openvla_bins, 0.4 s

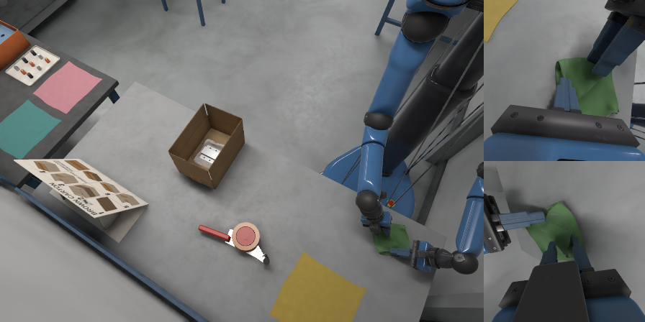R 542 274 1177, 50 61 62, -79 2 62, 33. L 578 344 1152, -58 9 81, 33 -88 34, 0. Base. Camera 1239, -5 -43 -90

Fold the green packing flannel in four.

128 128 128 128 128 128 90 126 128 131 128 128 128 0 128 128 128
